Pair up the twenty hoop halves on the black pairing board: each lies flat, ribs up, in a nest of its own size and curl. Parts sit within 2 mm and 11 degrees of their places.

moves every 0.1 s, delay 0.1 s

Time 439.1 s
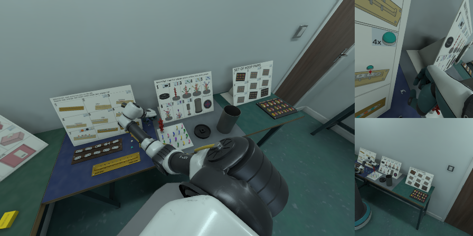C547 R453654386499600500555501584003t517533606i518560607m506543574r490540566l479539560e489618302 E452547

R524498510500505499500 B497504521
R525498510500505500500 B497504521
R527498510500505500500 B496504522
R528499509500505500500 B496504523
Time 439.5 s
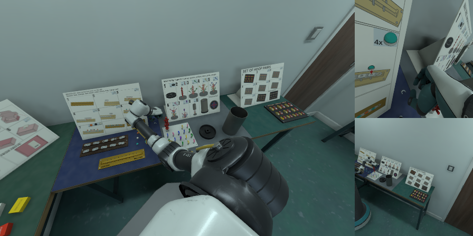C547 R462654390500600500560500580003t517533606i518560607m506543574r490540566l479539560e494619306 E452547

R529498509500505500500 B496504524
R529497510501505500500 B496504524
R530498509501505500500 B496504524
R530498508500505500500 B496504524
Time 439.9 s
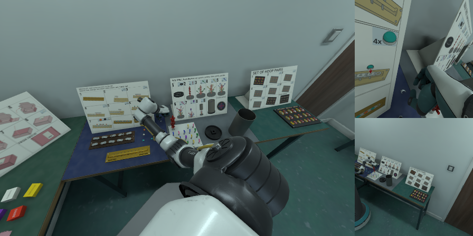C547 R473654395500600500565500576003t517533606i518560607m506543574r490540566l479539560e502619310 E452547

R530498508500505500500 B496504524
R531498507500505500500 B496505525
R532498506500506500500 B496505525
R531497506500506499500 B496504525
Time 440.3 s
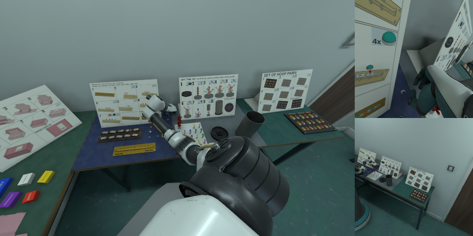C547 R487654399499600500571500570003t517533606i518560607m506543574r490540566l479539560e511620313 E452547

R531498506500505500500 B497504525
R531498506500505500500 B497504525
R531498504500505500500 B496504524
R530498503500505500500 B496504523
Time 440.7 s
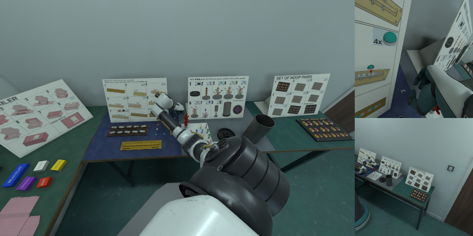C547 R500654402500600500576500565003t517533606i518560607m506543574r490540566l479539560e521619316 E452547

R530498502500505500500 B496504523
R529497502500505500500 B496504522
R528498502500505499500 B496504522
R527498502500505499500 B497504522
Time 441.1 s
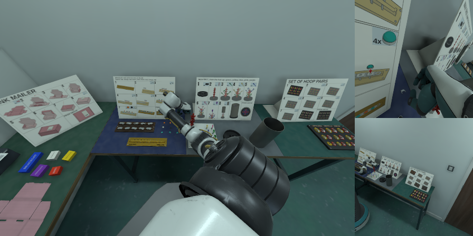C547 R512654403499600500581501559003t517533606i518560607m506543574r490540566l479539560e531617318 E452547

R526498501500504500500 B497504521
R525498501500504500500 B497504519
R524498500500504500500 B497503518
R522498499500504500500 B497503518
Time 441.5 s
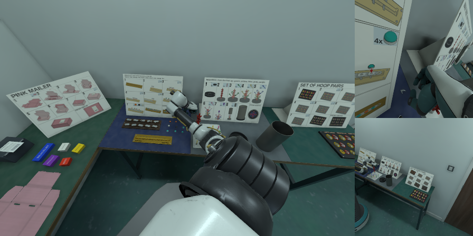C547 R522654404500600500584500554003t517533606i518560607m506543574r490540566l479539560e540615319 E452547

R521498500500503500500 B497503517
R520498499500503500500 B498503515
R518498499500503500500 B498502514
R516498499500503500500 B498502513
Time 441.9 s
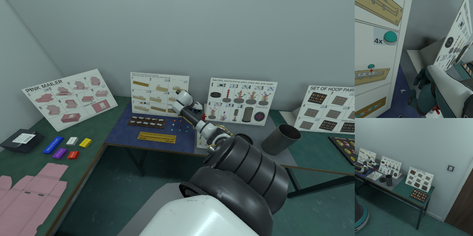C547 R531654404500600500587500550003t517533606i518560607m506543574r490540566l479539560e548612320 E452547

R515498499500503500500 B498502512
R513498498 B498502510
R511498498500502500500 B499502509
R509498498 B499501508
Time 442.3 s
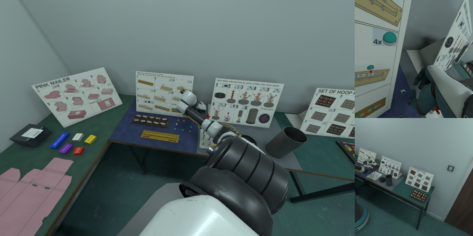C547 R537654404500600500588500547003t517533606i518560607m506543574r490540566l479539560e554609320 E452547

R508498499 B499501506
R506499499500501500500 B499501505
R504498499 B500501503
R502497499 B500500502
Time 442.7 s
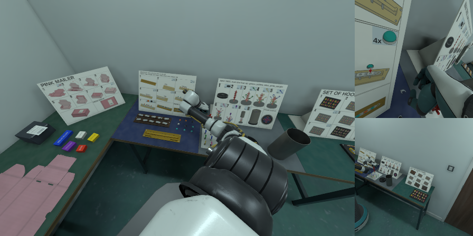C547 R541654404499600500589501545003t517533606i518560607m506543574r490540566l479539560e557607320 E452547

R501498499
hold
hold
hold
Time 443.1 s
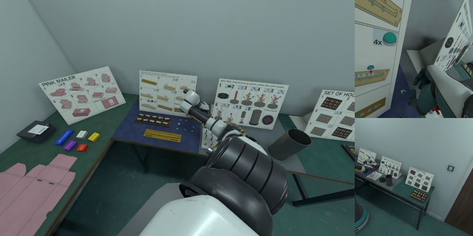C547 R541654404499600500589501545003t517533606i518560607m506543574r490540566l479539560e558606320 E452547

R499508499500499500500
R500517500500498500500
R500521500500498500500
R500519500501498499500
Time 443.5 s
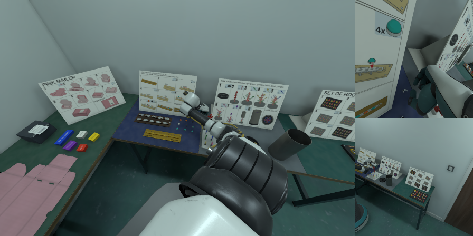C547 R542659404499600499589501546003t517533606i518560607m506543574r490540566l479539560e556608320 E452547

R499516499
R499512499
R499507499
R500504499
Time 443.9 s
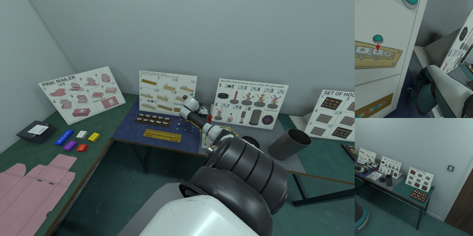C547 R542665405500600500588500547003t517533606i518560607m506543574r490540566l479539560e553611318 E452547

hold
hold
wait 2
Rt500505500i500496500
hold
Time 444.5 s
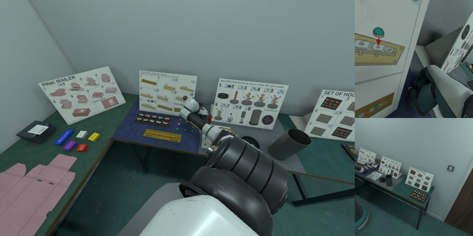C547 R542666404500600500588500547003t517533606i518560607m506543574r490540566l479539560e552612317 E452547

hold
Ri500496500
Ri500496500
Rt500501500i500496500
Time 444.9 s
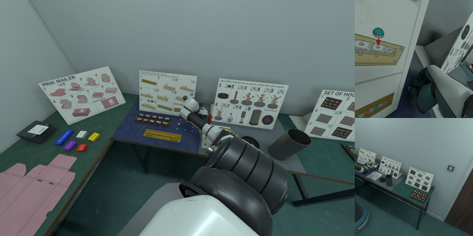C547 R542666405500600500588500547000t517538606i519557607m506543574r490540566l479539560e552612317 E452547

R499499499t500503500i500496500
Rt500503500
Rt500504500
Rt500501499i500498499
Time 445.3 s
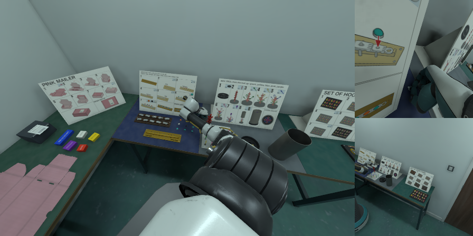C547 R542666405500600500588499547000t517540606i519553608m506543574r490540566l479539560e552612317 E452547

Rt501502498i501496498m500500498r500500497l500500498
Rm500500497l501500497
Rt501503498m500500497r500500497
Rm500500497r500500497l501501497
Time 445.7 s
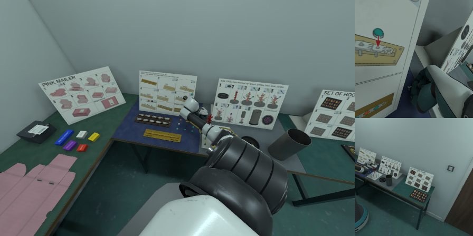C547 R542666405500600500588500547000t518540606i519553608m506543572r490540564l479539558e552612317 E452547

R499497499m500500497r500500497
R499496499t500503499i500497499m500500497r500501498
R500493499m500501498l500500499
R500491499t500502499r500501499
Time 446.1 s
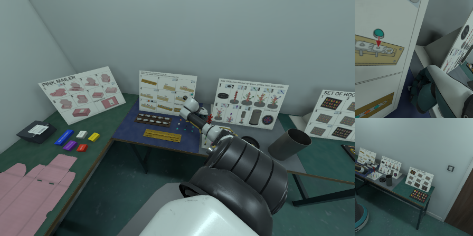C547 R542666404500600500588500547000t518540606i519553608m506543568r490540561l479540555e552612317 E452547

R500489499r500501500
R499489499m500500501
R499491499i500498499l500500501
hold
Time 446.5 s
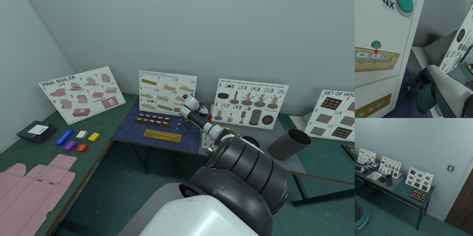C547 R542663404500600500588500547000t517539607i519552608m506544568r490541561l479540555e554610318 E452547

Rm500500501
Rr500500501
hold
R498497499500499500500
R495494498500498500500
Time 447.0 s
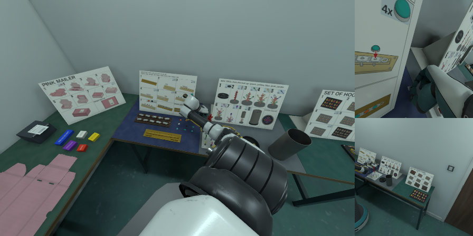C547 R542662404500600500588500547000t517540607i519552608m507544569r490541561l478540555e554610318 E452547

R491491497500497500500
R486490495500496500500
R480490494500495500500
R474489492500494500500
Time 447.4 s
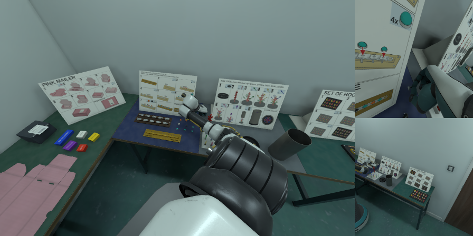C547 R539660404500600500587500550000t517540607i519552608m507544569r490541562l478540556e554610318 E452547

R470490487500493500500
R469492478500491500500
R475495469500491500500
R482498462499492500500
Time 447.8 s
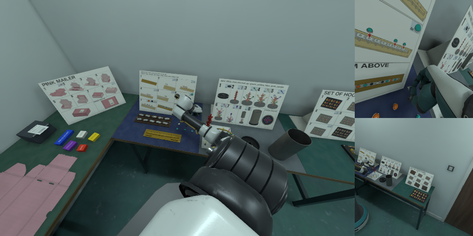C547 R527656398500600500581500559000t517540607i519552608m507544569r490541562l478540556e552614315 E452547

R490501458499493500500
R495503456500493501500
R499504456500494501500
R501505457500494500500
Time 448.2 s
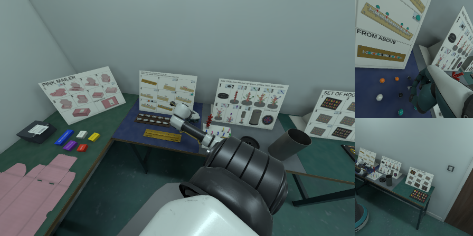C547 R522657383500600500574500567000t517540607i519552608m507544569r490541562l478540556e559617306 E452547

R502506458499495500500
R502507459499495500500
R501507463499496500500
R500507470500497500500
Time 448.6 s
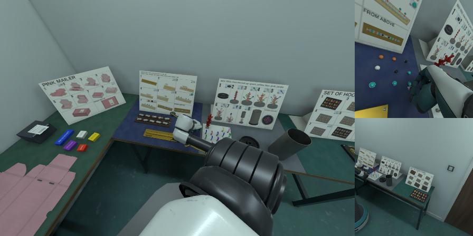C547 R523659366500600500569500573000t517540607i519552608m507544569r490541562l478540556e567617295 E452547

R500506478500498500500
R500506485
R499506490499499500500
R499504494
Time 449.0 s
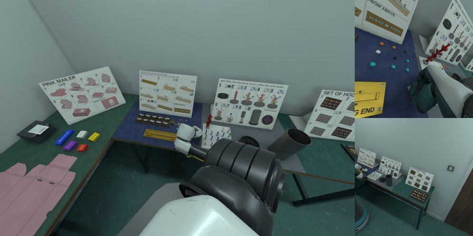C547 R524662356500600500566500575000t517540607i519552608m507544569r490541562l478540556e569619285 E452547

R499504496
R499504498
R499504499
R499503500
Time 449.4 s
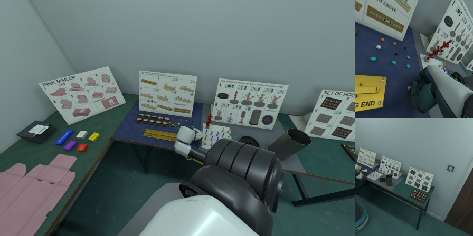C547 R524665354500600500566500575000t517540607i519552608m507544569r490541562l478540556e569620283 E452547

R498502500
hold
hold
R499499500
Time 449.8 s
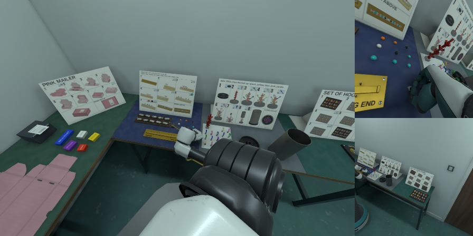C547 R524666354500600500566500575000t517540607i519552608m507544569r490541562l478540556e568621282 E452547

hold
hold
hold
R498499500
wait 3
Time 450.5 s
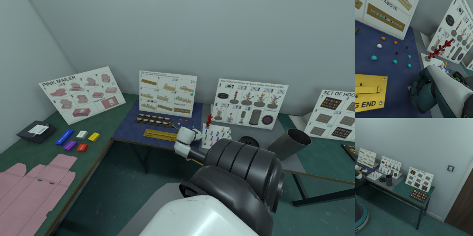C547 R524666354500600500566500575000t517540607i519552608m507544569r490541562l478540556e568621282 E452547

Rt500501499i500500499m500500502r500500502l500500502
Rt501500500i500501500
Rt500493500i499509500m500500502
Ri499508500m500500502r500500502l500500501
Rm500500502l500500501
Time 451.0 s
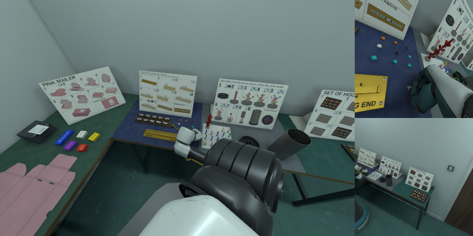C547 R524666354500600500566500575000t518540606i519553608m507544570r490541563l478540557e568621282 E452547

Rt500498500m500500502
Rm500500502r500499501
Rl501499501
Rr500499501
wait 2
R498496500
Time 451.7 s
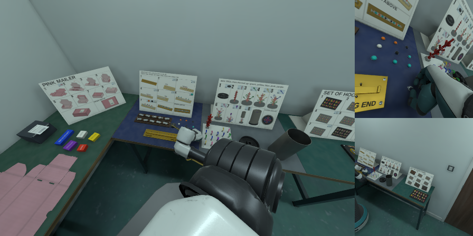C547 R524666354500600500566500575004t517533606i518561608m507543574r490540566l479539559e568621282 E452547

R498494500
R499489500
R498486500500499500500
R494486504501496500500
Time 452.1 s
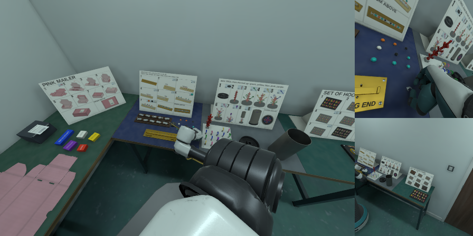C547 R524663354500600500566500575004t517533606i518561608m507543574r490540566l479539559e569620283 E452547

R488488508500492500500
R482488514500487500500
R478487517500483501500
R476487519501481502500
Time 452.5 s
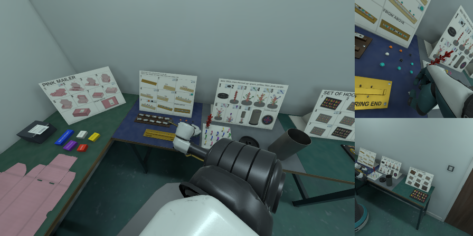C547 R519659359499600500555500583004t517533606i518561608m507543574r490540566l479539559e568620287 E452547

R476488519501480502500
R476489519501480502500
R477490518501480502500
R477490517500480503500
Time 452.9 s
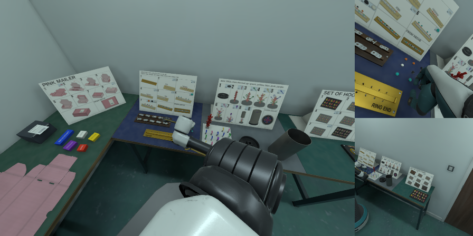C547 R511655365497600500533501594004t517533606i518561608m507543574r490540566l479539559e568617294 E452547

R478490517500480503500
R479490516500480503500
R480490516500480502500
R480490516500480502500
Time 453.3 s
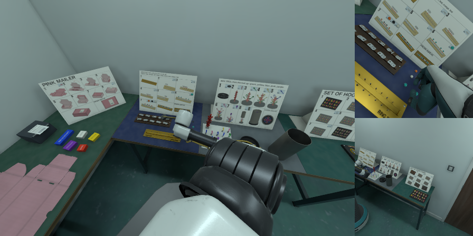C547 R501651373493600498502502600004t517533606i518561608m507543574r490540566l479539559e570612302 E452547

R480491515500480502500
R480492514500480502500
R481492515499480502500
R481491514499481501500
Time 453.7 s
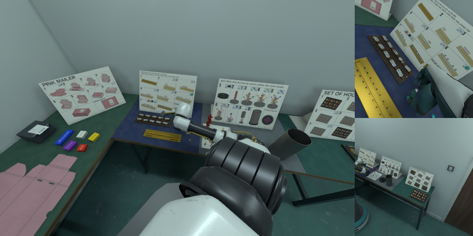C547 R494648379492600496477502597004t517533606i518561608m507543574r490540566l479539559e570607309 E452547

R482491514500480501500
R482492513500480501500
R483492513500480501500
R484492512500480500500
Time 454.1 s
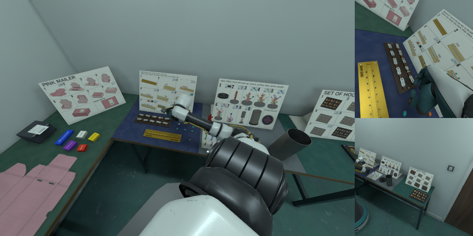C547 R487645384493599493451502587004t517533606i518561608m507543574r490540566l479539559e565606315 E452547

R487492509500480500500
R495495501500480500500
R505499494501480500500
R512502489501481500500
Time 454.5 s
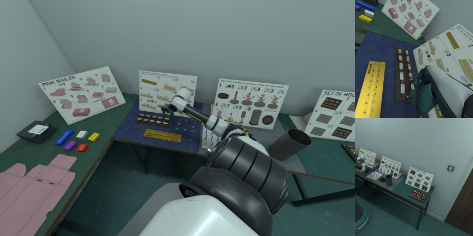C547 R483643387495599491426503567004t517533606i518561608m507543574r490540566l479539559e561604320 E452547

R514503487501481500500
R514503486500480500500
R512503487500481500500
R508501492500488500500
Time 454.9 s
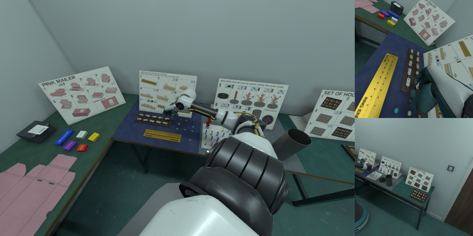C547 R488645383498600491410502544004t517533606i518561608m507543574r490540566l479539559e570593323 E452547

hold
hold
hold
R504501494500492500500
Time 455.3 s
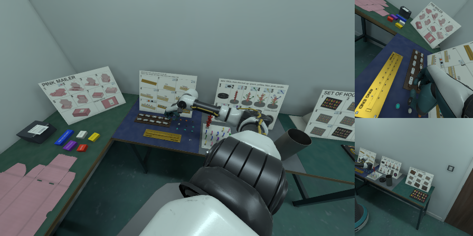C547 R490645382499600491407502537004t517533606i518561608m507543574r490540566l479539559e572588324 E452547

R510503489501484500500
R514503487501480500500
R514503487501480500500
R512503487501480500500
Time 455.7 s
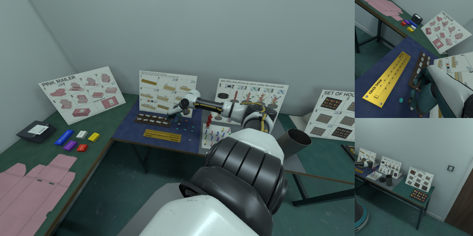C547 R494647378500600492401502517004t517533606i518561608m507543574r490540566l479539559e575582326 E452547

R512503488501480500500
R513503488501480500500
R513503488501480501500
R513503488501480501500
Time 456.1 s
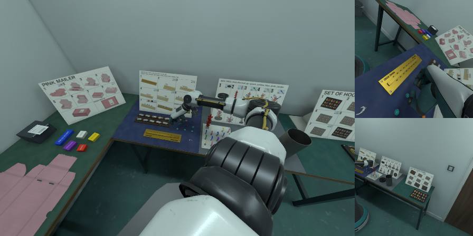C547 R500649373502600494401501489004t517533606i518561608m507543574r490540566l479539559e576577327 E452547

R512503488501480501500
R512502488501480500500
R512503488501480500500
R512503488501480500500
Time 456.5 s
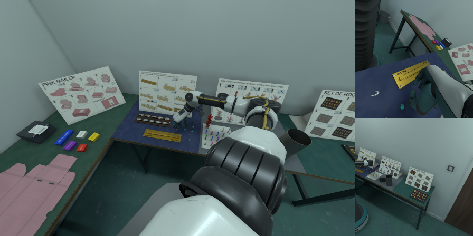C547 R505651369502600497408501462004t517533606i518561608m507543574r490540566l479539559e576576328 E452547

R512503488501480501500
R512503489501479501500
R512503489501479501500
R511503489500480500500
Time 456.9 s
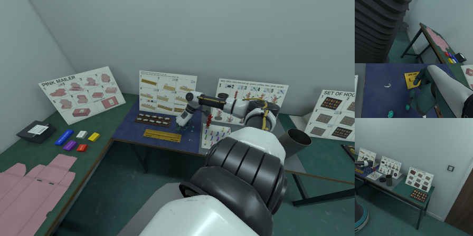C547 R509653365501600499420500440004t517533606i518561608m507543574r490540566l479539559e576578327 E452547

R511503488500480500500
R511503489500480500500
R511503489501480500500
R511503490501480500500
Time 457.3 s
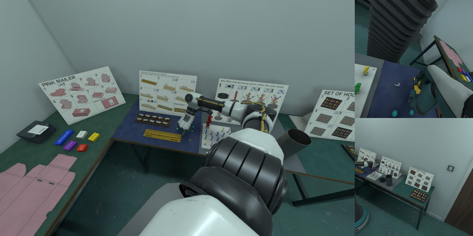C547 R515655361501600500443500418004t517533606i518561608m507543574r490540566l479539559e575582326 E452547

R511503489500481500500
R510504490500481500500
R509504491500482500500
R507503493500485500500
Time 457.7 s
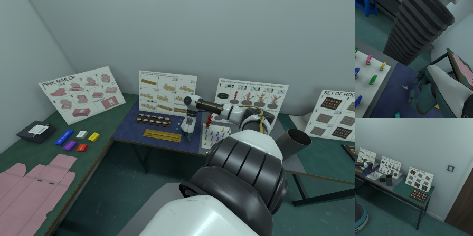C547 R519657357500600500467500406004t517533606i518561608m507543574r490540566l479539559e574585325 E452547

R505502495500489500500
R503501496500493500500
R501500497500496500500
hold
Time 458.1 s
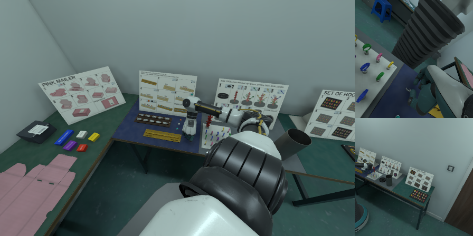C547 R521658355499600500480500402004t517533606i518561608m507543574r490540566l479539559e573589323 E452547

hold
R500498500500500499500
hold
hold
R499499499
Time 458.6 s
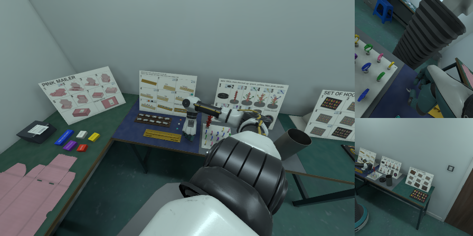C547 R521658355500600500482500402004t517533606i518561608m507543574r490540566l479539559e573589323 E452547

hold
hold
hold
R499505498
R499511498
